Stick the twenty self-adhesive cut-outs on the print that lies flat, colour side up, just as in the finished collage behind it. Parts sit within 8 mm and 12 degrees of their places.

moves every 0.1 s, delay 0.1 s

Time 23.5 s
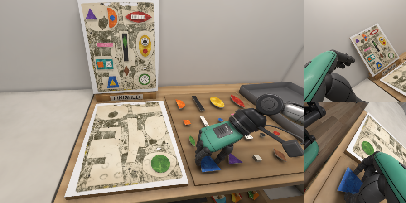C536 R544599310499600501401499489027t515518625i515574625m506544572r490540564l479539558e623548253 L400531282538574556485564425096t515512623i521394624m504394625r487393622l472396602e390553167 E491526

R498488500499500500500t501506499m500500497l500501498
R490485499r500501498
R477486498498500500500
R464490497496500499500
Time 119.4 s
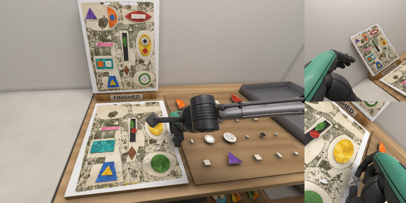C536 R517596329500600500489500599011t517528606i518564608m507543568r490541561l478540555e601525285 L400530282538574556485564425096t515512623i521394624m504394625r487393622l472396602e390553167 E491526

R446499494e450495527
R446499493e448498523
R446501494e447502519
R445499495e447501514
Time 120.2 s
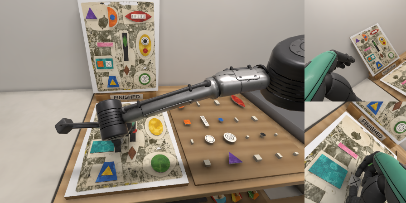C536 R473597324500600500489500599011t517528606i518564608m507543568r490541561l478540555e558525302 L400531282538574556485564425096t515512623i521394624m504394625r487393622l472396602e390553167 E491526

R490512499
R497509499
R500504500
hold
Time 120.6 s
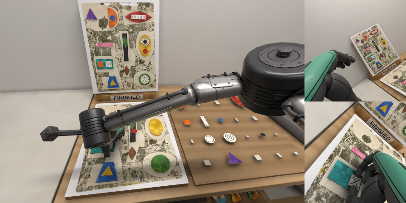C536 R466602323500600500489500599011t517528606i518564608m507543568r490541561l478540555e551528302 L400531282538574556485564425096t515512623i521394624m504394625r487393622l472396602e390553167 E491526

hold
hold
Ri500498500
Rt500501500i500500501
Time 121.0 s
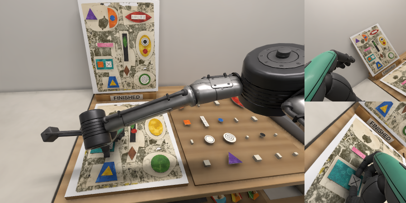C536 R466602323499600500489500599011t517528606i518564608m507543568r490541561l478540555e551528302 L400531282538574556485564425096t515512623i521394624m504394625r487393622l472396602e390553167 E491526

R500500500t500499500i500501500
R501498500t500498500i500502500
R502493501t500497500i500503500
R505487501500498500500t499496500i499504500
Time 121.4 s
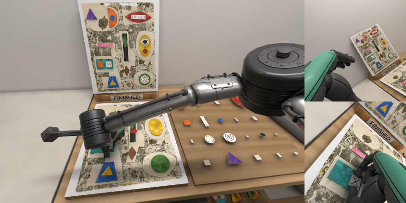C536 R466602323499600500489500599012t517527606i518564608m507543568r490541561l478540555e551528302 L400531282538574556485564425096t515512623i521394624m504394625r487393622l472396602e390553167 E491526

R518486502500494500500t499492500i499509499m500500502r500500502l500500501
R532488503500491500500t499494500i499508500m500500504r500499503l500500502e539488496
R544493505499489500500m500500504
R550497505499487500500m500500503r500500502l500500502
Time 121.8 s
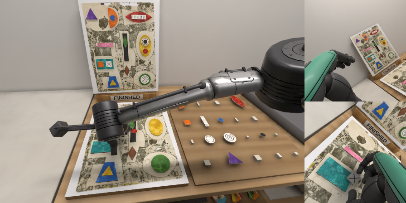C536 R474597324500600500482500598024t516519606i517573607m507543570r490541563l478540556e561525302 L400531282538574556485564425096t515512623i521394624m504394625r487393622l472396602e391553167 E491526

R553500505500487500500m500500502r500500502
R554500505500487500500e560501476
R553500505500486499500l501499501e560501470
R553499506500486500500r500500501e556506465
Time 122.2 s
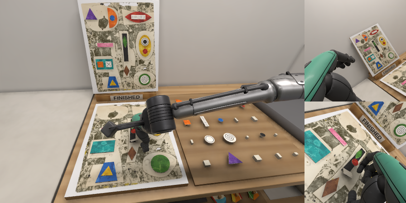C536 R495596326499600500464499593025t516519606i516575608m507543574r490540565l478540558e587524294 L400531282538574556485564425096t515512623i521394624m504394625r487393622l472396602e390553167 E491526

R553500506499487500500e553510461
R553501505499487500500l500499501e546511459
R553500506500486499500e541510457
R553500505500486499500
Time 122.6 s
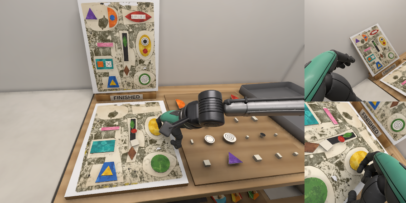C536 R515596328499600500448499585025t516519606i516575608m507543574r490540566l479539559e609528278 L400531282538574556485564425096t515512623i521394624m504394625r487393622l472396602e390553167 E491526

R553500505500486500500
R552501506500486500500l501500500
R549504505500487499500
R542507504500489499500
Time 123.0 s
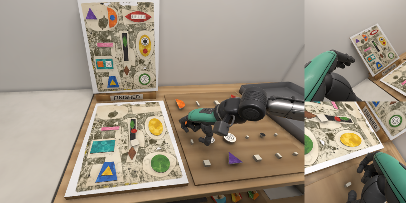C536 R540596331499600501430498572025t516519606i516575608m507543574r490540566l478539560e621535260 L400531282538574556485564425096t515512623i521394624m504394625r487393622l472396602e390553167 E491526

R529511503500491500500
R516512502500494500500
R506510501
R501506500500499499500
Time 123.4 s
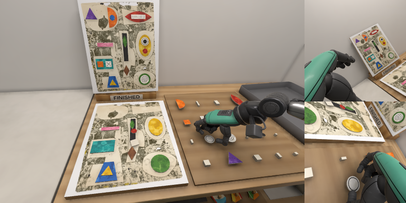C536 R552600332499600501422498563025t516519606i516575608m507543574r490540566l479539560e624538253 L400531282538574556485564425096t515512623i521394624m504394625r487393622l472396602e390553167 E491526

R500503500
hold
hold
hold
Rt501505500i501495500
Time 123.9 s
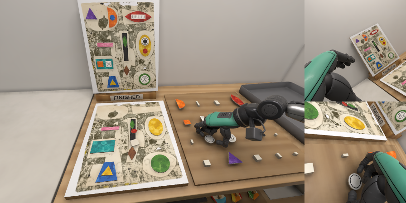C536 R553602332499600501421499562025t516519606i516575608m507543574r490540566l479539560e624539253 L400531282538574556485564425096t515512623i521394624m504394625r487393622l472396602e390553167 E491526

R499500500
Ri500495500
Ri500495500
Rt499498500i500495500
Rt499499499i500499499
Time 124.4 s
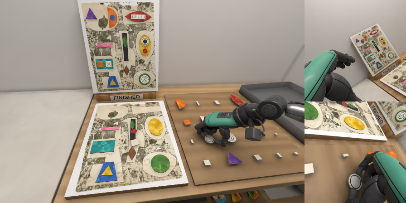C536 R553602332499600501421499562018t517523607i517568608m507543574r490540566l479539560e624538253 L400531282538574556485564425096t515512623i521394624m504394625r487393622l472396602e390553167 E491526

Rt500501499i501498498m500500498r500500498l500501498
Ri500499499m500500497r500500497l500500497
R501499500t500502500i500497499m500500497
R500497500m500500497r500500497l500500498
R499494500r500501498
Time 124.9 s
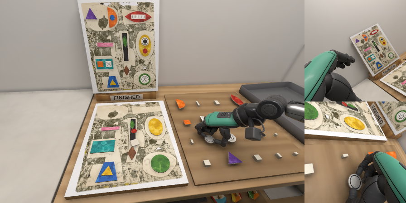C536 R553602332500600501421499562017t517523606i517568607m507543571r490540563l479539557e624538254 L400531282538574556485564425096t515512623i521394624m504394625r487393622l472396602e390553167 E491526

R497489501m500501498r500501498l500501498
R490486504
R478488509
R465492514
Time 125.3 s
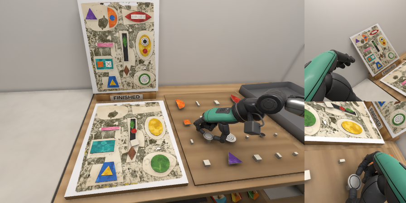C536 R550598334499600501421499562017t517523606i517568607m507544568r490541561l478540555e623538255 L400530282538574556485564425096t515512623i521394624m504394625r487393622l472396602e390553167 E491526

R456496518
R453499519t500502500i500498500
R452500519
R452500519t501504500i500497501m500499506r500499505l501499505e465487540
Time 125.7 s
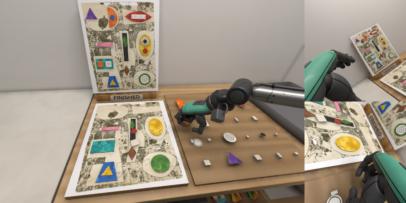C536 R532596341500600500421500562014t517525606i518564607m507544568r490541561l478540555e615532270 L400531282538574556485564425096t515512623i521394624m504394625r487393622l472396602e390553167 E491526

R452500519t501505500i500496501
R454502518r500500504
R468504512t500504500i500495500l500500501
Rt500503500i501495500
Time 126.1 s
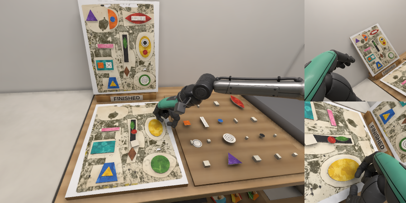C536 R512598349500600500421500561007t517530606i518561608m507543574r490540566l479539560e600529286 L400531282538574556485564425096t515512623i521394624m504394625r487393622l472396602e391553167 E491526

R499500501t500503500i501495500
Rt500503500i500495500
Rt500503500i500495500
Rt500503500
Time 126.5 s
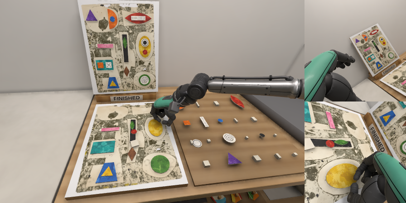C536 R511598350499600501421499562000t517534606i519554608m507543574r490540566l479539560e597529289 L400531282538574556485564425096t515512623i521394624m504394625r487393622l472396602e390553167 E491526

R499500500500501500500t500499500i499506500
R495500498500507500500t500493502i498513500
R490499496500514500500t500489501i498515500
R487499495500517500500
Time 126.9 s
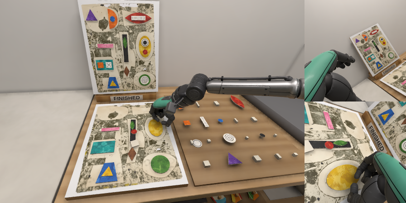C536 R510598349499600501424499565003t517533607i518559608m507543574r490540566l479539560e597528289 L400531282538574556485564425096t515512623i521394624m504394625r487393622l472396602e390553167 E491526

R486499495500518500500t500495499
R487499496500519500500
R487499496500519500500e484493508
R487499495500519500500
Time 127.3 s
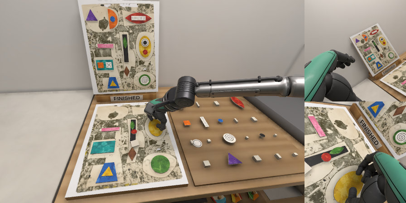C536 R504598347499600500446499584016t517525607i517568608m507543574r490540566l479539560e593526291 L400531282538574556485564425096t515512623i521394624m504394625r487393622l472396602e390553167 E491526

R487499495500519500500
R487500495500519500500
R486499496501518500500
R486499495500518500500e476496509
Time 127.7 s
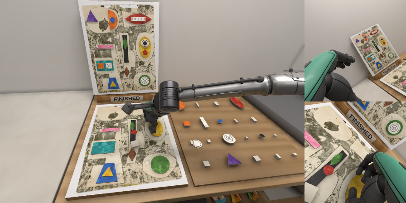C536 R499598346499600500467500595016t517524607i517569608m507543574r490540566l479539560e585525295 L400532282538574556485564425096t515512623i521394624m504394625r487393622l472396602e390553167 E491526

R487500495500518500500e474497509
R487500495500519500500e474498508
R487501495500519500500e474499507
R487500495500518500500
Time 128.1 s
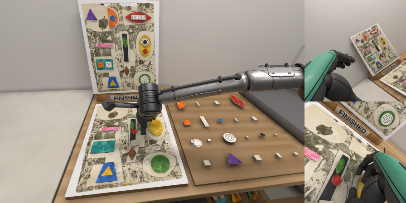C536 R493598343499600500497500600016t517524607i517569608m507543574r490540566l479539560e575524299 L400531282538574556485564425096t515512623i521394624m504394625r487393622l472396602e390553167 E491526

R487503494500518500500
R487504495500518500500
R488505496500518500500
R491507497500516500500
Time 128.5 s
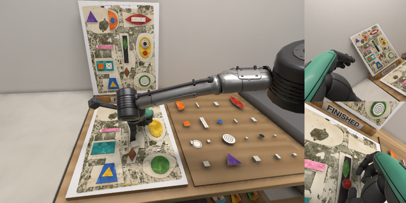C536 R487600341499600500524500597016t517524607i517569608m507543574r490540566l479539560e564525302 L400532282538574556485564425096t515512623i521394624m504394625r487393622l472396602e390553167 E491526

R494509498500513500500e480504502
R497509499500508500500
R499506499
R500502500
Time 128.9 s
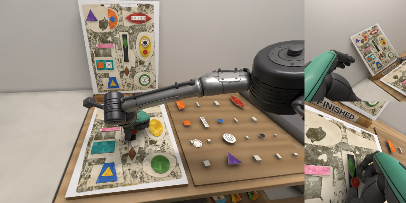C536 R485603340499600500539500592016t517524607i517569608m507543574r490540566l479539560e556527302 L400531282538574556485564425096t515512623i521394624m504394625r487393622l472396602e391553167 E491526

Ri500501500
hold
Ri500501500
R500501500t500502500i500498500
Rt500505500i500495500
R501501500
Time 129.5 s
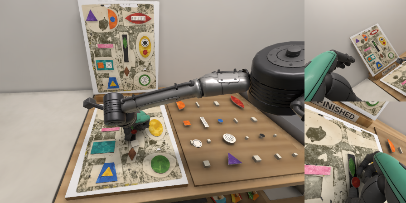C536 R485603341499600500539500592015t517525606i517568607m507543574r490540566l479539560e555527302 L400531282538574556485564425096t515512623i521394624m504394625r487393622l472396602e390553167 E491526

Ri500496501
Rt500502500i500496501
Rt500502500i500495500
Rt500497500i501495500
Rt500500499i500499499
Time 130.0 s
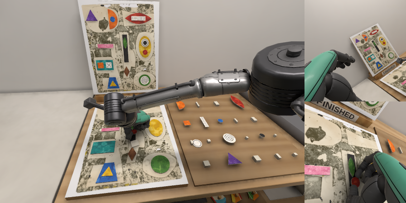C536 R485603341499600500539500592009t517529607i518562608m507543574r490540566l479539560e555527302 L400531282538574556485564425096t515512623i521394624m504394625r487393622l472396602e390553167 E491526

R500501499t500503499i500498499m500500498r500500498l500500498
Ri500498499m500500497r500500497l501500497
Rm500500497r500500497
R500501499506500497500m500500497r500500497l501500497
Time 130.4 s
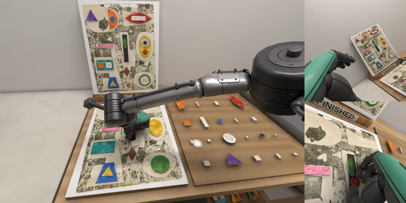C536 R485603341499600500539500592008t517530607i518562608m507543572r490540564l479539557e556527302 L400531282538574556485564425096t515512623i521394624m504394625r487393622l472396602e390553167 E491526

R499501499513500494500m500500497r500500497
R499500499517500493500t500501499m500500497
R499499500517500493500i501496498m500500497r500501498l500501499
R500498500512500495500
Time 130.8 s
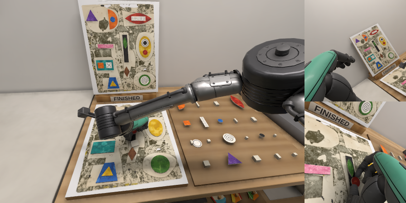C536 R485603341506598518538481590008t517530606i518563608m507543568r490540561l479539555e551527302 L400531282538574556485564425096t515512623i521394624m504394625r487393622l472396602e390553167 E491526

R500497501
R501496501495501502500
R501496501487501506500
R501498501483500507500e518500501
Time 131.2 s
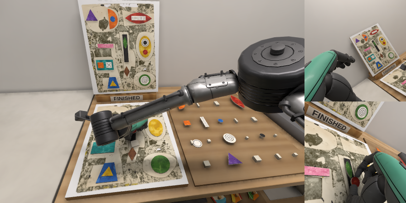C536 R485601341507598519539480590008t518530606i518563608m507543567r490541560l479540554e549526302 L400531282538574556485564425096t515512623i521394624m504394625r487393622l472396602e391553167 E491526

R502499502483499507500
R504494502489500505500
R509490501m500501499r500501499l500501499
R520490501
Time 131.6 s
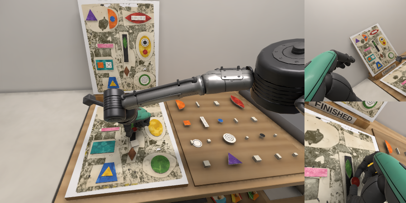C536 R486600340499600500539500592008t518530606i518563608m507543567r490541560l479540554e556526302 L400531282538574556485564425096t515512623i521394624m504394625r487393622l472396602e390553167 E491526

R532494502500500500500e529493496
R539499503e535494494
R539505503e535498493
R529510502499500500500e524502495
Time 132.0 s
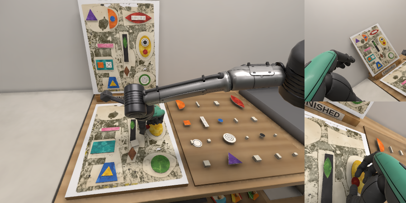C536 R497598341499600500539500592009t518530606i518563608m507544566r490542559l479541553e568524300 L400531282538574556485564425096t515512623i521394624m504394625r487393622l472396602e390553167 E491526

R516514501
R506510500
hold
hold
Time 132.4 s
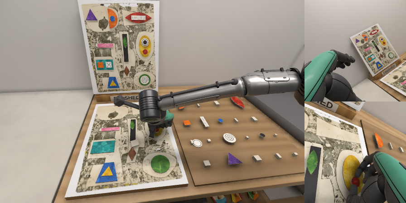C536 R505602342499600499539501592009t518530606i518563608m507544566r490542559l479541553e574525299 L400531282538574556485564425096t515512623i521394624m504394625r487393622l472396602e390553167 E491526

hold
R500502500
R501503500501499499500
hold
R501501500500500500500
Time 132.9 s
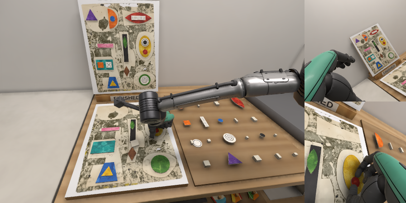C536 R506603342499600500539500592009t518530607i518562608m507544566r490542559l479541553e574525299 L400531282538574556485564425096t515512623i521394624m504394625r487393622l472396602e390553167 E491526

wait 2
Ri500498499
Rt499500500i500499500
Rt500499500i500501500
Rt500498500i500502500
Rt500497500i500503500
Rt500496501i500504501
Rt499494501i499506500
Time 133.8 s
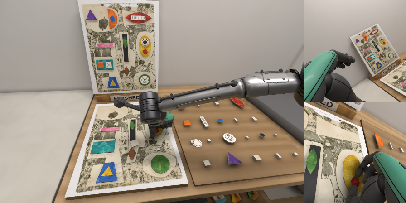C536 R506603342499600500539500592011t518528606i518563607m507544566r490542559l479541553e575525299 L400531282538574556485564425096t515512623i521394624m504394625r487393622l472396602e390553167 E491526

Rt499495500
Rt499496500i499505500
hold
Rt500501500i499502501m500499508r500498507l500498506
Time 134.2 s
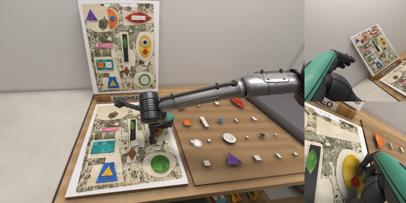C536 R506603342499600500539500592018t517523606i517569607m507544566r490542559l479541553e575525299 L400531282538574556485564425096t515512623i521394624m504394625r487393622l472396602e390553167 E491526

R500499500t500504500i500497500r500499506
R500496500t501510498i501491498m500500503r500500502l500499502
R500491500t501514495i502486494m500500497r500500497l501501497
R500490500t500498500i500503501m499500502r500500502l501500501
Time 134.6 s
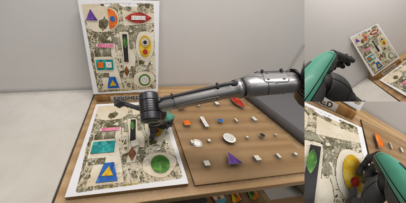C536 R506602342499600500539501592013t517527606i517566606m507543573r490541564l478539558e575525299 L400531282538574556485564425096t515512623i521394624m504394625r487393622l472396602e390553167 E491526

Rm499500502r500500502l500500502
Rm500500502l500499502
Rt500497501i499503501m500500501r500500501l500500501
Rt500499501
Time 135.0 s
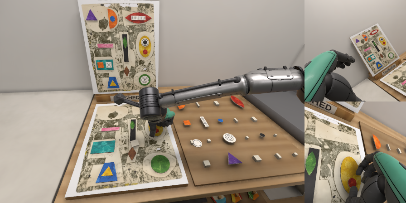C536 R506600342499600500539500592014t517527605i518568607m506543573r490540565l479539559e575524299 L400531282538574556485564425096t515512623i521394624m504394625r487393622l472396602e390553167 E491526

R502497499500499500500t499494501i499506500
R505492498500496500500
R514489496500492500500
R525491493500488500500
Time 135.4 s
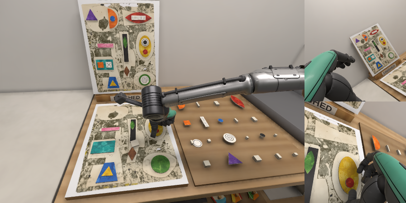C536 R507598341499600500535500594024t516520607i516574608m506543574r491540566l479539559e577524298 L400531282538574556485564425096t515512623i521394624m504394625r487393622l472396602e391553167 E491526

R534495490500484500500e544495478
R539498489500482500500
R540499488500482500500
R539500488499482500500
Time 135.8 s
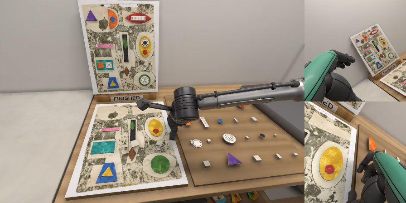C536 R522596337499600500513500599025t516519607i516575607m506543574r491540566l479539559e594522289 L400531282538574556485564425096t515512623i521394624m504394625r487393622l472396602e390553167 E491526

R538499488499482500500
R537500488500482500500
R533500490500485500500
R526500492500489500500
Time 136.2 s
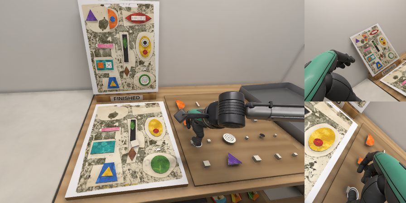C536 R537596332499600500487499599025t516519607i516575607m506543574r491540566l479539559e614529271 L400531282538574556485564425096t515512623i521394624m504394625r487393622l472396602e390553167 E491526

R516500495500494500500
hold
R502500500499499500500
hold
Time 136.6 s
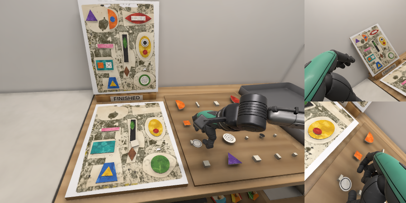C536 R543596331499600501479499598025t516519607i516575607m506543574r491540566l479539559e621534261 L400531282538574556485564425096t515512623i521394624m504394625r487393622l472396602e390553167 E491526

hold
R500500500
R499501501500496500500
R497504501500489500500
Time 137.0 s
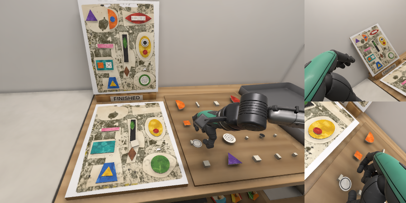C536 R543596331499600500478500598025t516519607i516575607m506543574r491540566l479539559e621534261 L400531282538574556485564425096t515512623i521394624m504394625r487393622l472396602e390553167 E491526

R496506501500483500500
R497508500500481500500
R499508500500481500500
R500508500500481501500
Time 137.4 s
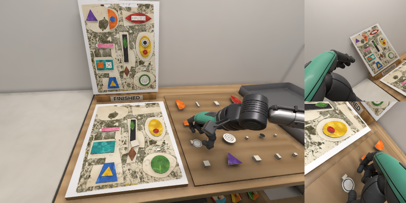C536 R542599331500600500458500591025t516519607i516575607m506543574r491540566l479539559e621535260 L400531282538574556485564425096t515512623i521394624m504394625r487393622l472396602e390553167 E491526

R500510500500485501500
R500514500500492500500e500506500
R500514500500497500500
R500511500
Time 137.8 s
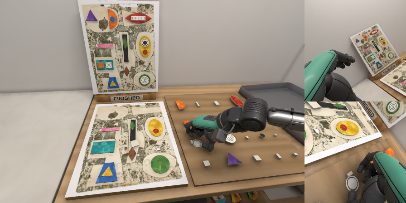C536 R542604331499600500440500580025t516519607i516575607m506543574r491540566l479539559e621536260 L400531282538574556485564425096t515512623i521394624m504394625r487393622l472396602e390553167 E491526

hold
hold
R500501499
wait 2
Rt501504500i501496501
R501501499
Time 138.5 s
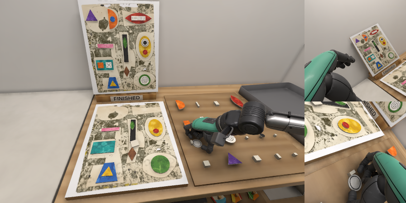C536 R542606331499600500440499580025t516519607i516575607m506543574r491540566l479539559e621537260 L400531282538574556485564425096t515512623i521394624m504394625r487393622l472396602e390553167 E491526

Ri501495501
Ri500495500
Rt500501500i500495500
Rt500503499i500495500
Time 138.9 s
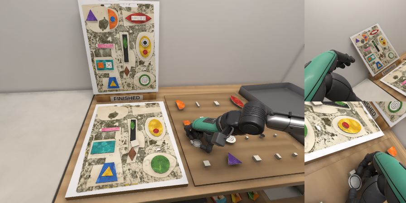C536 R542606331499600500440499580019t517523607i517570608m506543574r491540566l479539559e622537260 L400531282538574556485564425096t515512623i521394624m504394625r487393622l472396602e390553167 E491526

Rt500499499i500499500
Rt500501499i500498499m500500498r500500498l500500499
Rm500500497r500500497l500500497
R500499499t500502500i500497500m500500497
R500494499m500500497r499500497
R500486500r499501498l500501498
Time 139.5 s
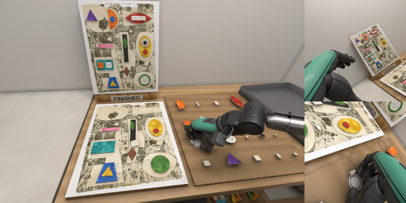C536 R542606331499600500440499580017t517524606i517568607m506543571r491540563l479539557e621537260 L400531282538574556485564425096t515512623i521394624m504394625r487393622l472396602e390553167 E491526

R494481504m500501498
R482480510r500501499
R468484518
R457492524
